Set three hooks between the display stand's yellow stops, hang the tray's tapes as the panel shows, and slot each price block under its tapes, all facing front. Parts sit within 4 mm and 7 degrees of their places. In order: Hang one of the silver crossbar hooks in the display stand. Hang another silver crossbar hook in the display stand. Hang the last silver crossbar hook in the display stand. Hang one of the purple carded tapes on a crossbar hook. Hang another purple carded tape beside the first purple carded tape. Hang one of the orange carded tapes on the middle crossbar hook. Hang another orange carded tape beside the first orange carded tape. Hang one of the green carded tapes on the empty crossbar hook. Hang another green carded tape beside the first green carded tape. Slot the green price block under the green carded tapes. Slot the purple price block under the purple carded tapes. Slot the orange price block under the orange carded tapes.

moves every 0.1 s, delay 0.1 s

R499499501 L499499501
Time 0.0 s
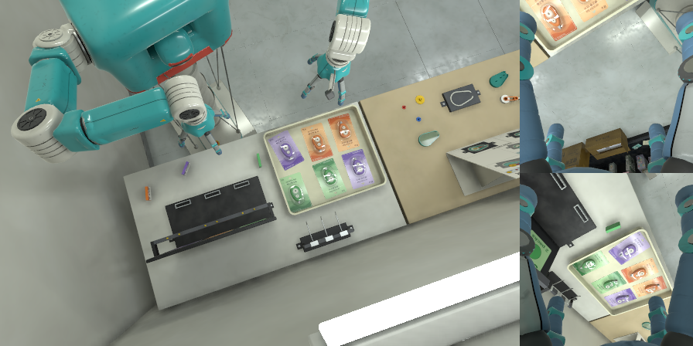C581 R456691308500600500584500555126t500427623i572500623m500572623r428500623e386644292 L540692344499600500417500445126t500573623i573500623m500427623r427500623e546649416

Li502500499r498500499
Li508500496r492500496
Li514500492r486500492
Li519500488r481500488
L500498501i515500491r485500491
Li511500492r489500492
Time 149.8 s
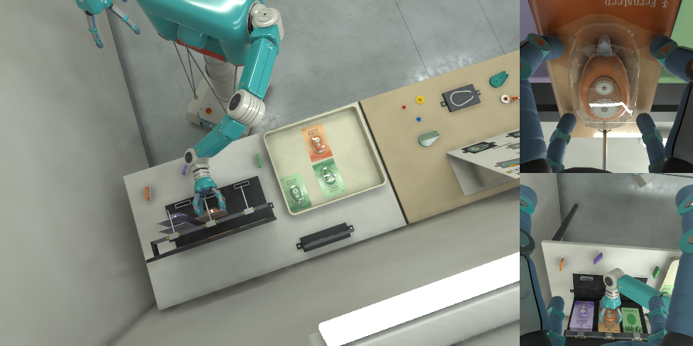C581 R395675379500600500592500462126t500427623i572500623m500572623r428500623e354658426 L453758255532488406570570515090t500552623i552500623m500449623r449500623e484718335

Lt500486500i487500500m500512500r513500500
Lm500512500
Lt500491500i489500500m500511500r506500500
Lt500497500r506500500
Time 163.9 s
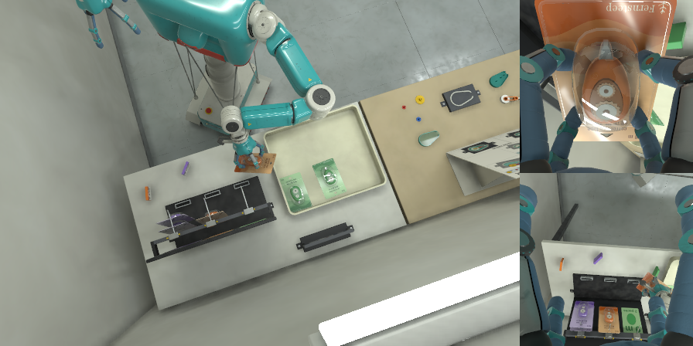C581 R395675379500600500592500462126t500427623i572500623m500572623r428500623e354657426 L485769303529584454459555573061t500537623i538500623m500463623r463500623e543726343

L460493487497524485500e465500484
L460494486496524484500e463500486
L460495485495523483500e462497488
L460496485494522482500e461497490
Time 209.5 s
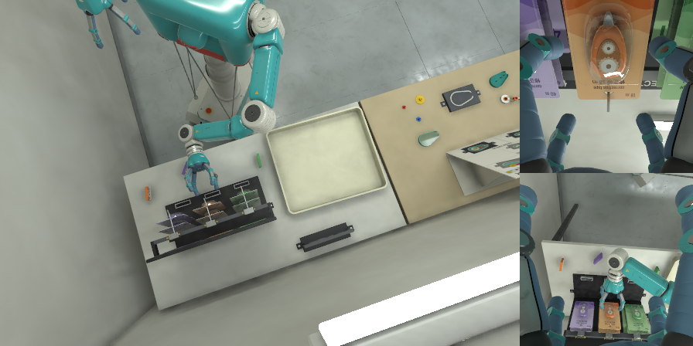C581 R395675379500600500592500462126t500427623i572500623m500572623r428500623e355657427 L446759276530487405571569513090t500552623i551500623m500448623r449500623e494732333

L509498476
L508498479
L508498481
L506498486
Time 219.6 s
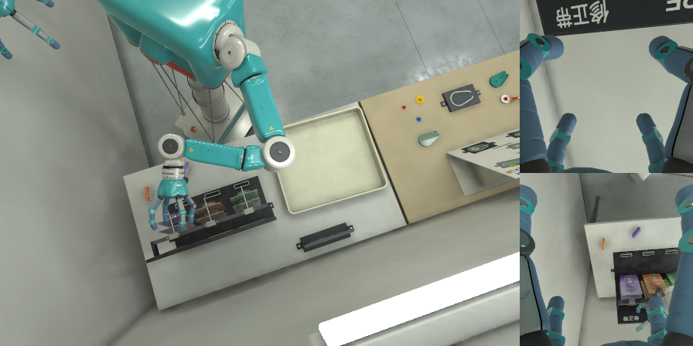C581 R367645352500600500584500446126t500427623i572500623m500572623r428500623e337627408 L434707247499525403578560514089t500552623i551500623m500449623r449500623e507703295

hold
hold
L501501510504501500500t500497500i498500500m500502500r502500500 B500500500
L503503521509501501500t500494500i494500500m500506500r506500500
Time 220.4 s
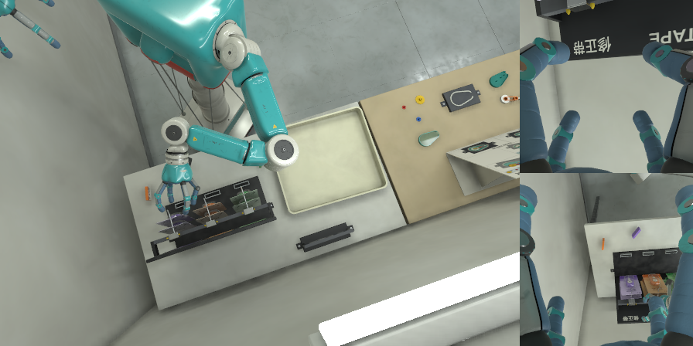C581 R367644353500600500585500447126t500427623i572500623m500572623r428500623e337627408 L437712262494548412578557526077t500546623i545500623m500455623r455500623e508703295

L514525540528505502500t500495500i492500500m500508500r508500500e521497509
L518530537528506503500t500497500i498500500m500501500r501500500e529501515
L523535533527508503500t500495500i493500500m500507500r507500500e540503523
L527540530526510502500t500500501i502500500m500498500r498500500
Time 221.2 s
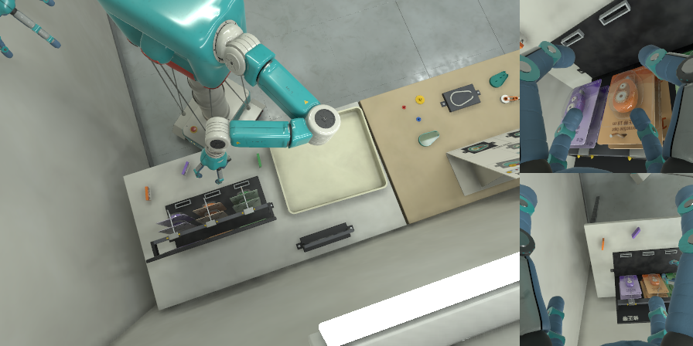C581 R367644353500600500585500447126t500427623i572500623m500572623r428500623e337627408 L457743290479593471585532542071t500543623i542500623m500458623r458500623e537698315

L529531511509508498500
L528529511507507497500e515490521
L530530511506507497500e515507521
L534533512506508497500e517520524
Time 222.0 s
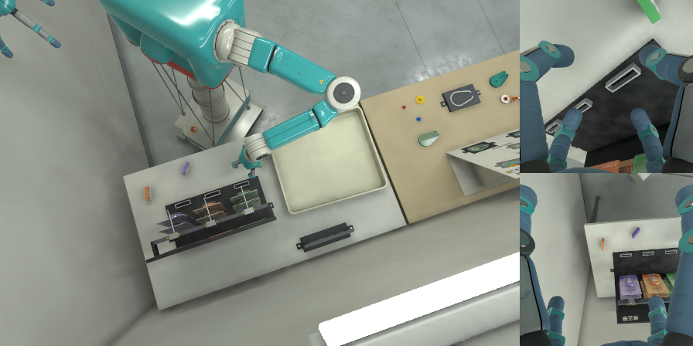C581 R367644353500600500585500447126t500427623i572500623m500572623r428500623e337626408 L485773302482598495595518525071t500543623i542500623m500458623r458500623e554700338

L524522512500505498500
L517514509
L509507505500501499500
hold
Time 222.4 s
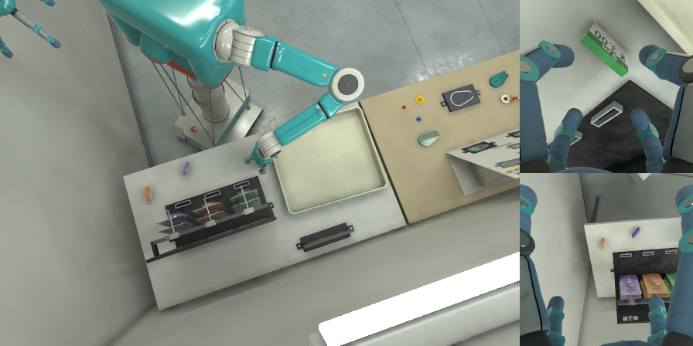C581 R367644353500600500585500447126t500427623i572500623m500572623r428500623e337626408 L495782307484599497597516519071t500543623i542500623m500458623r458500623e558703348

hold
hold
L499506504500498500500
L497515507500497500500
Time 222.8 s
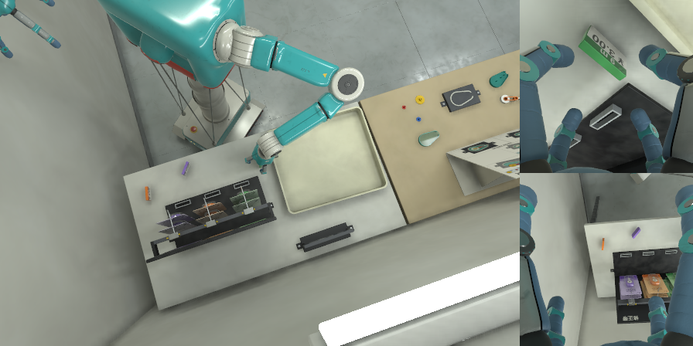C581 R367644353500600500585500447126t500427623i572500623m500572623r428500623e337626408 L495782307485599497597515519071t500543623i542500623m500458623r458500623e558704348

L498519505
L499519502
L500515500
L501509500
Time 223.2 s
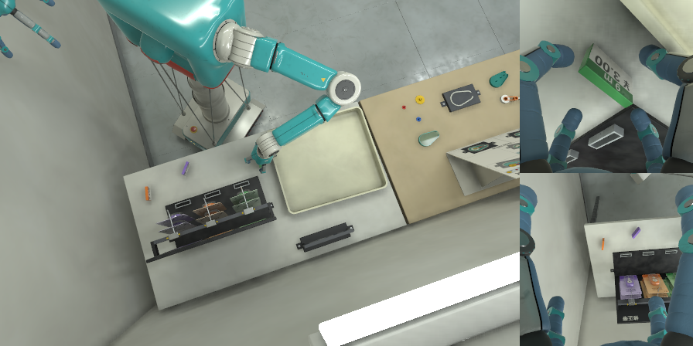C581 R367644353500600500585500447126t500427623i572500623m500572623r428500623e337626408 L494791309485599497596515521071t500543623i542500623m500458623r458500623e558708348

L500504501
hold
hold
L501499500
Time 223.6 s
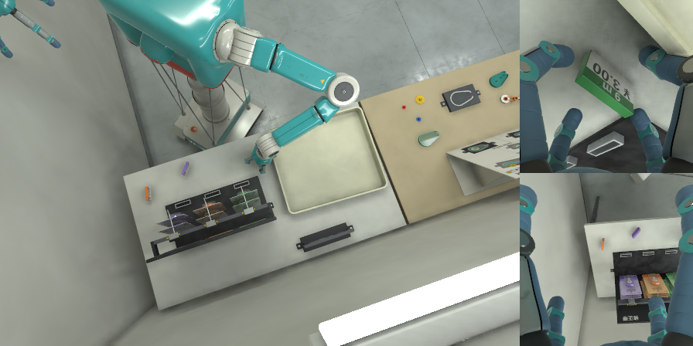C581 R367644353500600500585500447126t500427623i572500623m500572623r428500623e337626408 L494793309485599497596515521071t500542623i542500623m500458623r458500623e557710348

Lt500496500i496500500m500504500r504500500
Lt500489500i489500500m500511500r511500500
Lt500491499i487500498m500513498r513500498
Lt500480494i471500490m500529490r529500490
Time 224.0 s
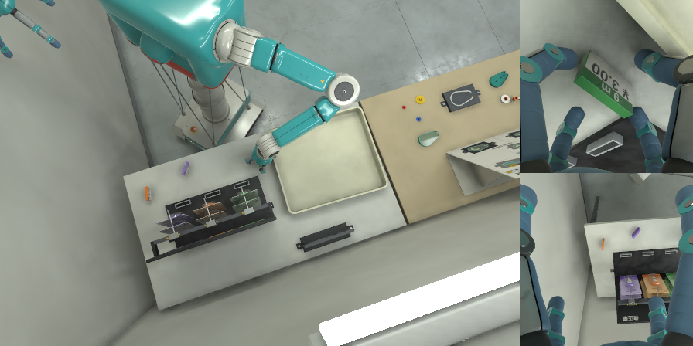C581 R367644353500600500585500447126t500427623i572500623m500572623r428500623e337626408 L494793309485599497596515521059t500536623i537500623m500463623r463500623e557710348

Lt500498500i498500500m500501500r502500500
Lt500495499i489500498m500506499r511500498
Lt500489496i473500490m500513495r527500490
L500497500t500482492i467500485m500524488r533500485
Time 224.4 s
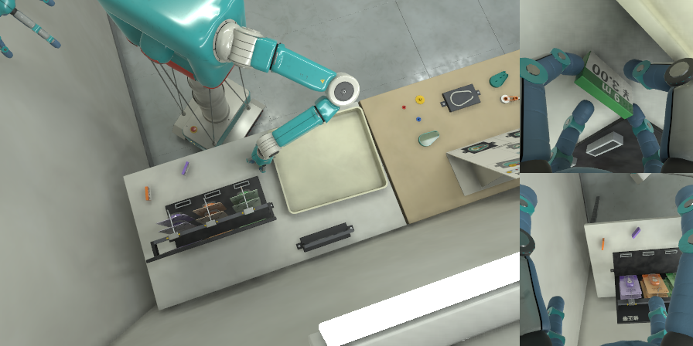C581 R367644353500600500585500447126t500427623i572500623m500572623r428500623e337626408 L494793309485599497596515521038t500527621i532500622m500476620r468500622e557710348

L500495500t500507503i499500501m500490504r501500501
L500490501
L500485501m500476509
L500479501i497500500m500489503r503500500
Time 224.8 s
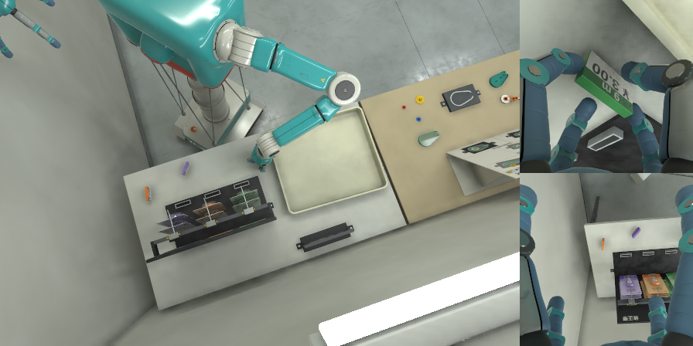C581 R367644353500600500585500447126t500427623i572500623m500572623r428500623e337626408 L494790309485599496596516521040t500528622i533500624m500475622r466500624e557709348

L500474500500499500500m500497500
L500479500500496500500i496500499r504500499
L499487500500493501500
L498493498499488501500i495500499r505500499
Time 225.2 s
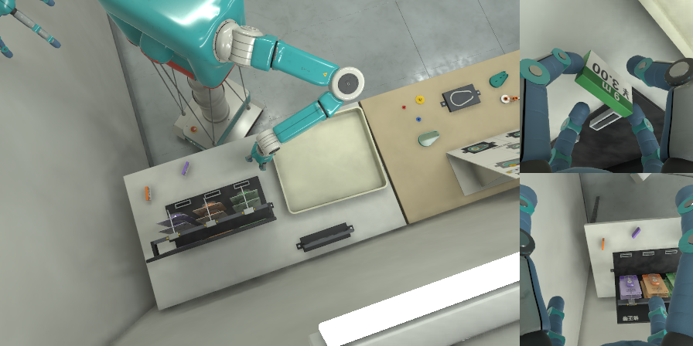C581 R367644353500600500585500447126t500427623i572500623m500572623r428500623e337626408 L494781309485599496595516525049t500531623i533500624m500469623r467500624e558703349

L496496497499484501500
L494496495498479502500i495500499r505500499
L493496492498476502500i494500499r506500499
L490496491497474503500
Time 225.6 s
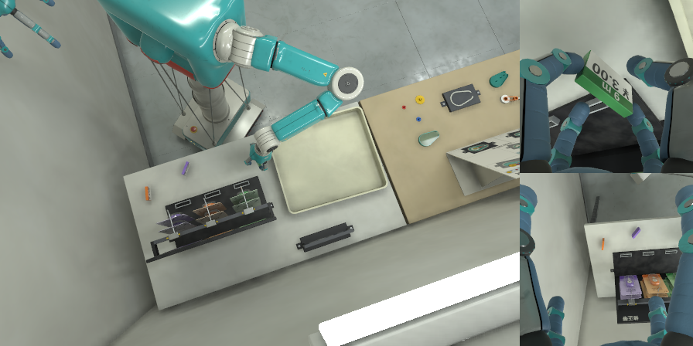C581 R367644353500600500585500447126t500427623i572500623m500572623r428500623e337626408 L492780307485598489585518550049t500531623i533500624m500469623r467500624e559706350

L488496489496473504500
L487497488496473504500i493500498r507500498
L487498488497473504500
L487498489497473504500
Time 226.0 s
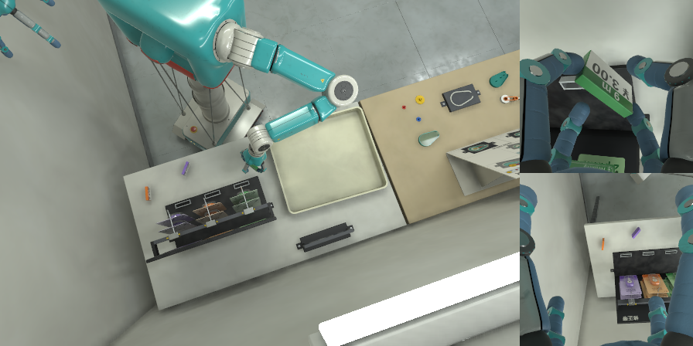C581 R367644353500600500585500447126t500427623i572500623m500572623r428500623e337626408 L487779301487597478557525578049t500531623i533500624m500469623r467500624e557714348

L488498490496473503500i493500498r507500498
L488498490496473502500i492500498r508500498
L488499491496473502500
L489500492496473502500
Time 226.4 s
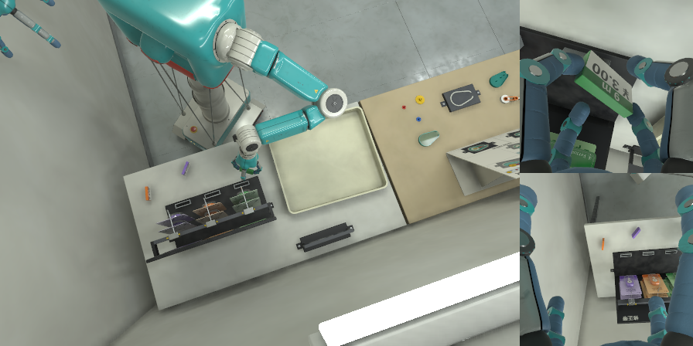C581 R367644353500600500585500447126t500427623i572500623m500572623r428500623e337626408 L481779296495595468520532593049t500531623i533500623m500469623r467500623e551726343

L489500493495474501500
L489501493495476500500i491500498r509500498
L490501493495479500500
L491501493495484501500
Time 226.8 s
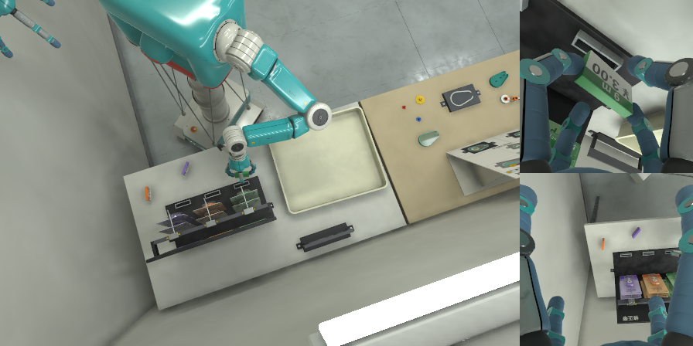C581 R367644353500600500585500447126t500427623i572500623m500572623r428500623e337626408 L477779293508592462485539591049t500531623i533500623m500469623r467500623e541739337

L492500494495489501500i490500497
L495499497497494500500r510500497
L498499499
Li490500497
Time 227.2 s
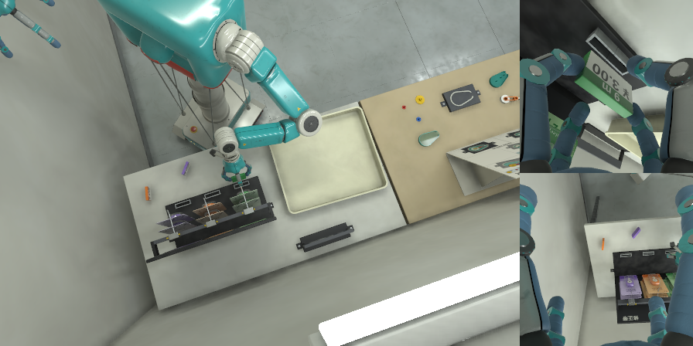C581 R367644353500600500585500447126t500427623i572500623m500572623r428500623e337626408 L474780290513590458472544585049t500531623i532500623m500469623r467500623e535745334

Lr511500497
L501499500500500499500i489500497
L502503498498499496500
L502508495496497492500
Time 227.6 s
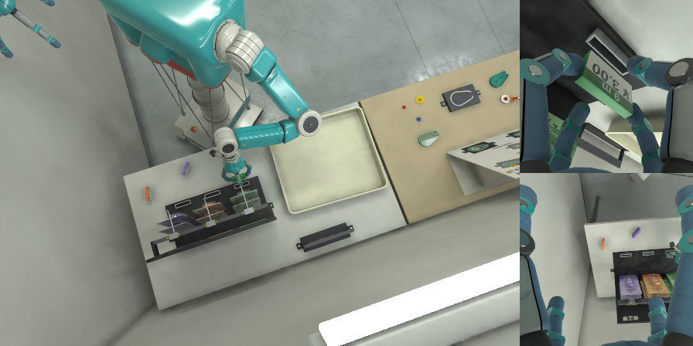C581 R367644353500600500585500447126t500427623i572500623m500572623r428500623e337626408 L474780290515589458472545585049t500531623i532500623m500469623r468500623e534745334

L502510494496496490500
L502510494496496490500i488500497r512500497
L502508495496497492500
L501505497497498495500
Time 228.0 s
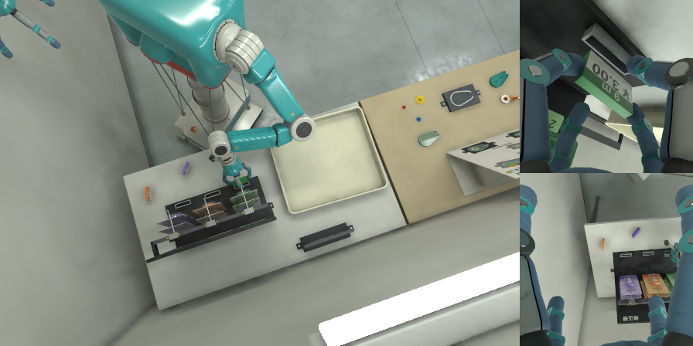C581 R367644353500600500585500447126t500427623i572500623m500572623r428500623e337626408 L475785287530583453475554580049t500531623i532500623m500469623r468500623e529748331

L501505499499499497500
L500505501r513500497
L498504502i487500497
L498503502
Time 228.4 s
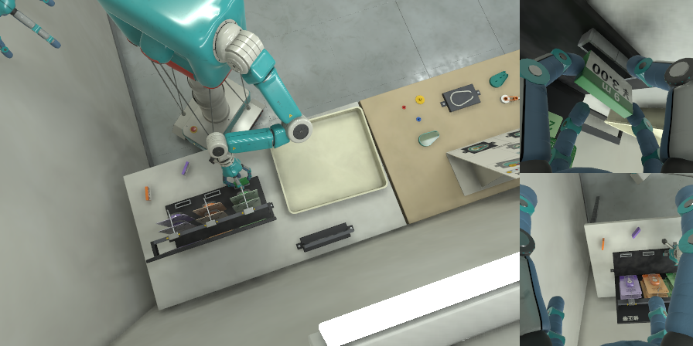C581 R367644353500600500585500447126t500427623i572500623m500572623r428500623e337626408 L475787287534581452476556579049t500531623i532500623m500469623r468500623e527749330

L498501500505500503500
L498500497510501506500r513500496
L500500495512502508500i486500496e506494498
L503500495513502510500r514500496
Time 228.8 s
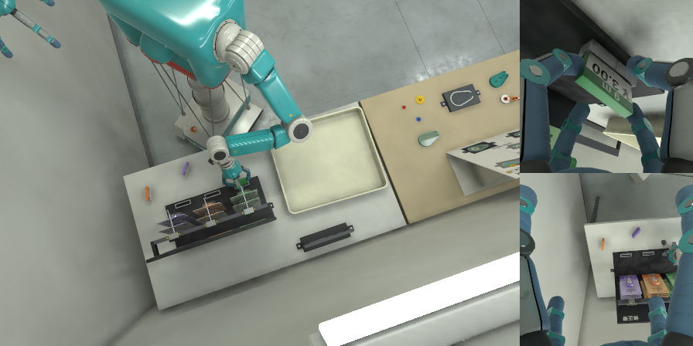C581 R367644353500600500585500447126t500427623i572500623m500572623r428500623e337626408 L474788286528587461474547585049t500531623i532500623m500469623r468500623e527750330

L504501496512501511500
L504502496511501511500
L504502497510501509500r515500496
L504503497508500506500i486500496
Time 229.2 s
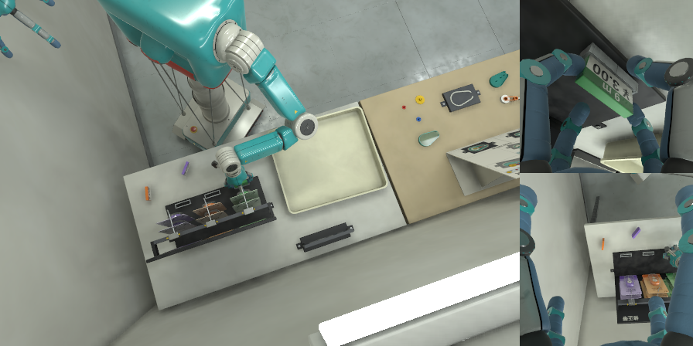C581 R367644353500600500585500447126t500427623i572500623m500572623r428500623e337627408 L476790284513596477470526592049t500531623i532500623m500469623r467500623e531747331

hold
Lr515500495
L501499501500500500500r516500495
hold
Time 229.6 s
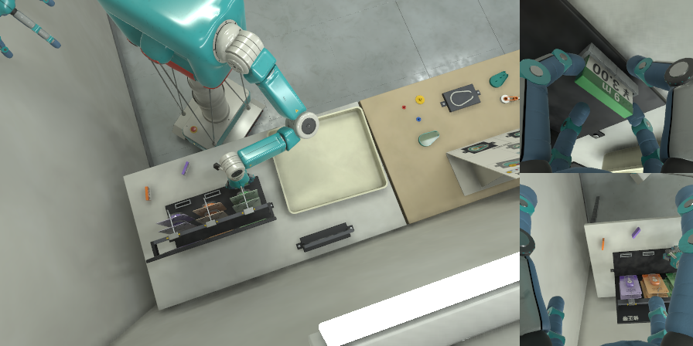C581 R367644353500600500585500447126t500427623i572500623m500572623r428500623e337627408 L476791284509598482469520593049t500531623i532500623m500469623r468500623e532747332

hold
Lt500504500i489500496m500496500r512500496
Lt500511500i498500498m500489500r504500497
Li499500498r502500498
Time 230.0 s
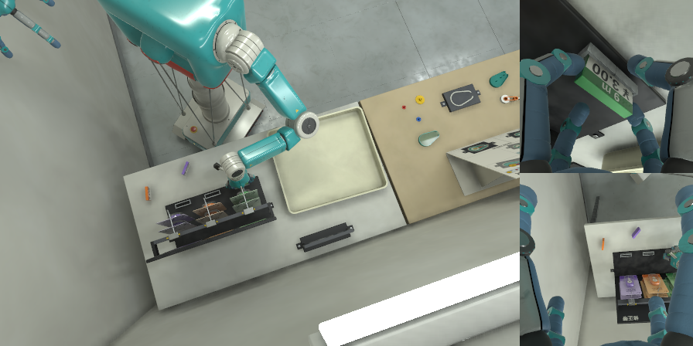C581 R367644353500600500585500447126t500427623i572500623m500572623r428500623e337627408 L476791284509598482469520593052t500533623i533500623m500467623r468500623e532747332

Li501500498r500500498
Li502500499r498500499
Li503500500r496500500
Li504500500r495500500
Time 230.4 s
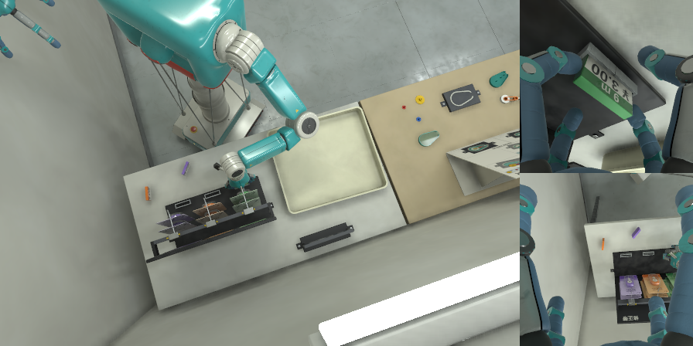C581 R367644353500600500585500447126t500427623i572500623m500572623r428500623e337627408 L476791284509598482469520593070t500542623i535500622m500458623r466500621e532747332

Li506500501r493500501
Lr494500501
L500497501i504500501
L499496503r497500501
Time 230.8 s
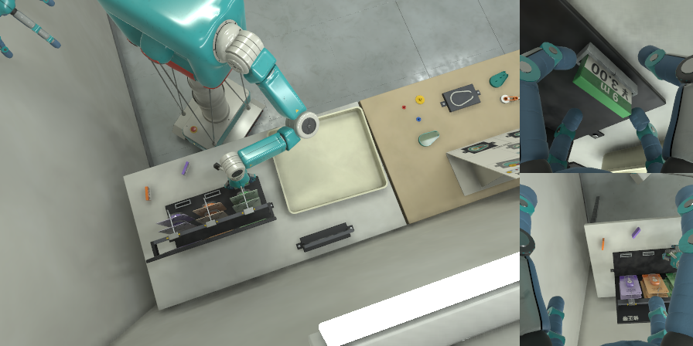C581 R367644353500600500585500447126t500427623i572500623m500572623r428500623e337627408 L476791284509598482469520593070t500542623i540500623m500458623r460500622e532747332

L498492506
L497488510
L496484513500501500500e505490495
L495483514501502500500e508483491
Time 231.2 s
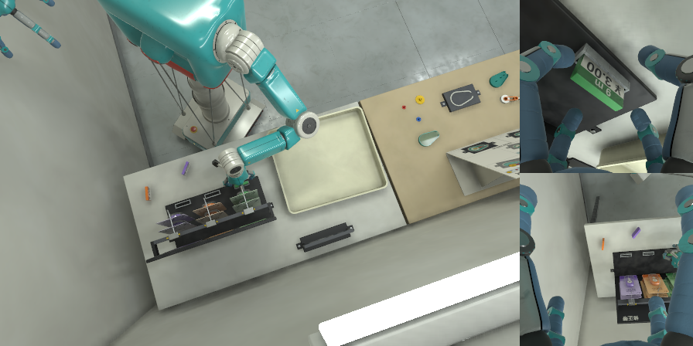C581 R367644353500600500585500447126t500427623i572500623m500572623r428500623e337627408 L475787287509598482469520593070t500542623i542500623m500458623r457500623e532746332

L495487509501506500500e507480489
L495493505502511500500e506480489
L494496503504516500500e504485490
L491496502504521500500
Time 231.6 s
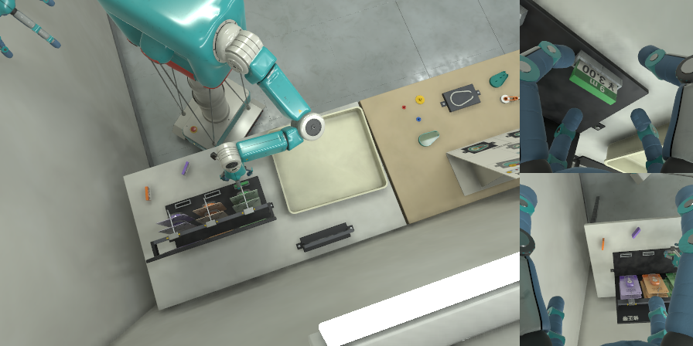C581 R367644353500600500584500447126t500427623i572500623m500572623r428500623e337626408 L473783291507598484481517597070t500542623i542500623m500458623r457500623e535738328

L488496503504524500500
L484495503505527501500
L481495504504528501500
L478495504503528502500
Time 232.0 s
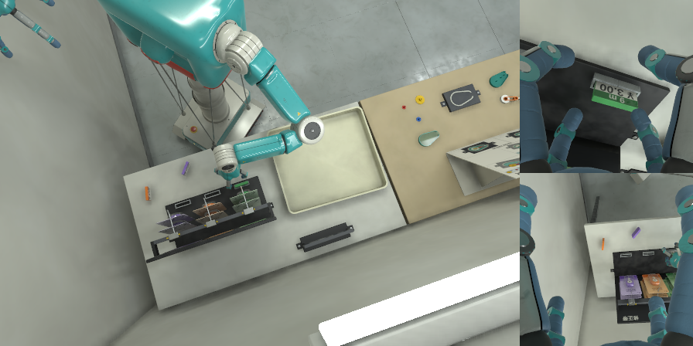C581 R367644353500600500584500447126t500427623i572500623m500572623r428500623e337627408 L467781292501599489519510598070t500542623i542500623m500458623r457500623e534735323

L475495504503528502500
L474496504503528502500
L474496504502528502500
L474496505502528502500
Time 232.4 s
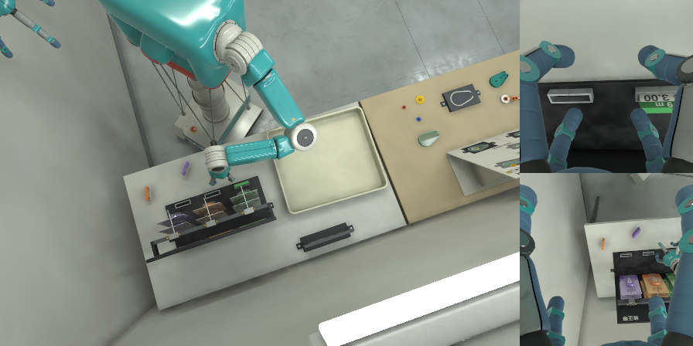C581 R367644353500600500585500447126t500427623i572500623m500572623r428500623e337627408 L456780294495600495558507581070t500542623i542500623m500458623r457500623e528734317

L474497505501528502500
L474498504500528502500
L475498505499528502500
L475498505499528502500
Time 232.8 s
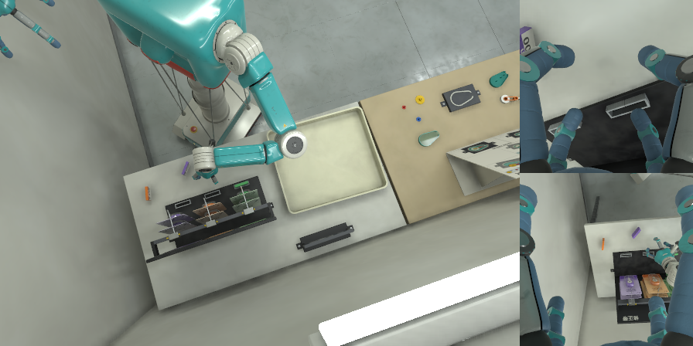C581 R367644353500600500585500447126t500427623i572500623m500572623r428500623e337627408 L444779296490600500586509550070t500542623i542500623m500458623r457500623e520735312

L475500505499528502500
L475501505498528502500
L474502506498528502500
L474503507498527502500
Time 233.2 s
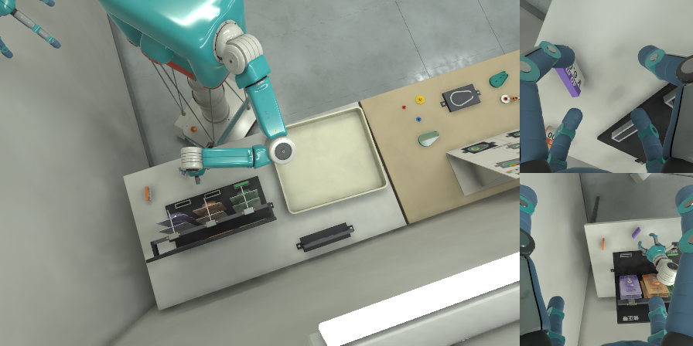C581 R367644353500600500585500447126t500427623i572500623m500572623r428500623e337627408 L432780298488599503599512509070t500542623i542500623m500458623r457500623e511736307

L475503506498524502500
L477503506498520502500
L481502505498516502500
L486502504499512501500
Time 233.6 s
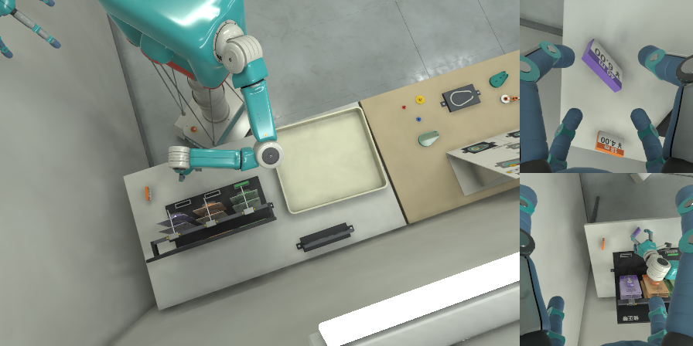C581 R367644353500600500585500447126t500427623i572500623m500572623r428500623e337627408 L422782300486599505595515474070t500542623i542500623m500458623r457500623e502737304

L493500502499506501500
hold
hold
L501508499500499500500
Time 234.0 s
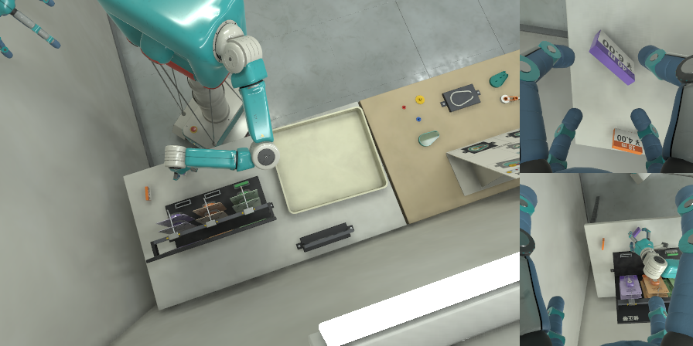C581 R367644353500600500585500447126t500427623i572500623m500572623r428500623e337627408 L419783301485599505593516466070t500542623i542500623m500458623r457500623e498738303

L501517498
L501519499500499500500
L501517500
L501513500
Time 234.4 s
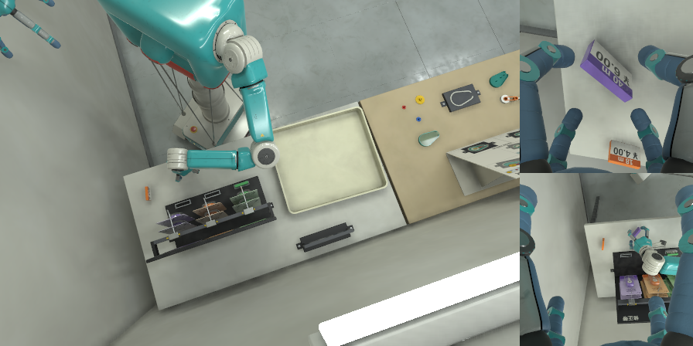C581 R367644353500600500585500447126t500427623i572500623m500572623r428500623e337627408 L419790300485599505593515467070t500542623i542500623m500458623r457500623e499740305

L501509501
hold
hold
hold
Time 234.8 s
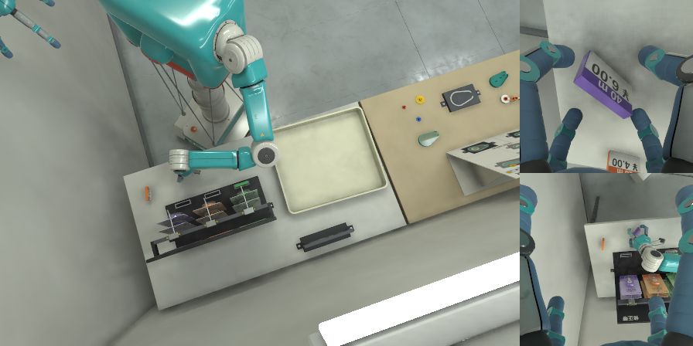C581 R367644353500600500585500447126t500427623i572500623m500572623r428500623e337627408 L419793300485599505593516467070t500542623i542500623m500458623r457500623e499742306

Lt500492500i492500500m500508500r508500500
Lt500496500i495500500m500505500r505500500
Lt500485497i479500495m500521495r521500495
Lt500495500i495500500m500505500r505500500
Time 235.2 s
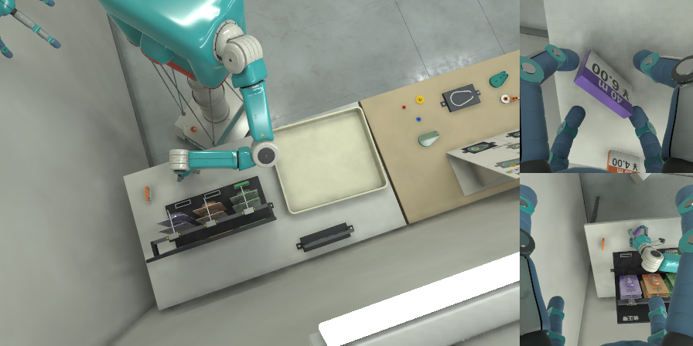C581 R367644353500600500585500447126t500427623i572500623m500572623r428500623e337627408 L419793300485599505593516467060t500537623i537500623m500463623r462500623e499742306

Lt500496501i497500501m500503501r504500501
Lt500493498i485500496m500510497r515500496
Lt500481492i469500487m500527488r531500487
Lt500501500i498500500m500498501r502500500
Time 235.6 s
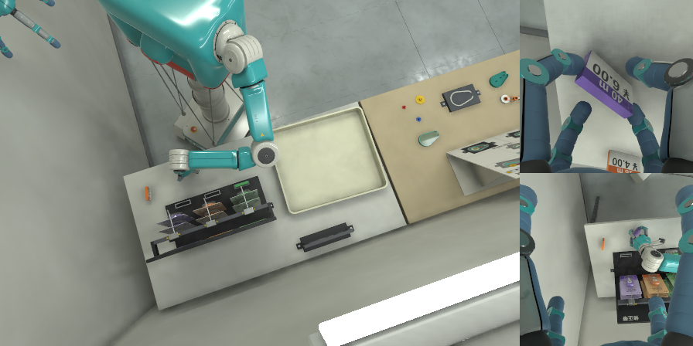C581 R367644353500600500585500447126t500427623i572500623m500572623r428500623e337627408 L419793300485599505593516467039t500527622i532500623m500475621r467500623e499742306

hold
L500497501
L500492501r503500500
L500486500r504500500
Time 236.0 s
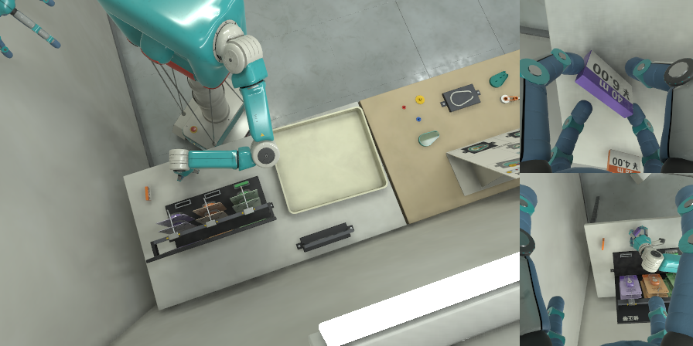C581 R367644353500600500585500447126t500427623i572500623m500572623r428500623e337627408 L419792301485599505593515467045t500530623i533500623m500471623r466500624e499742306

L500480500i497500500r505500499
L501474501i496500500
L501476500500498500500r505500499
L500484500500493499500i495500499r505500499
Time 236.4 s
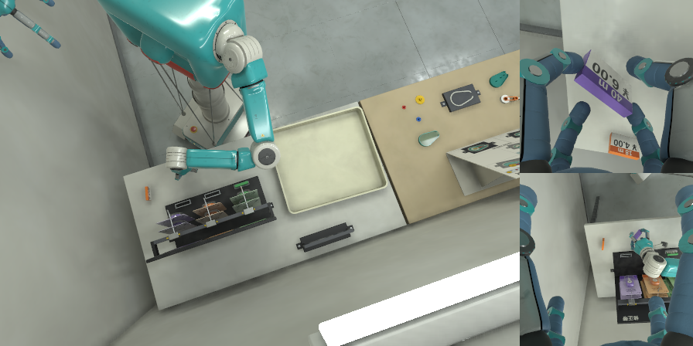C581 R367644353500600500585500447126t500427623i572500623m500572623r428500623e337627408 L419783300485599505593515468048t500531623i534500624m500470623r467500624e499739304

L499492499500488499500
L499495499500483499500i494500498r506500499
L500496498500479498500
L500496496499475498500i494500498r506500498
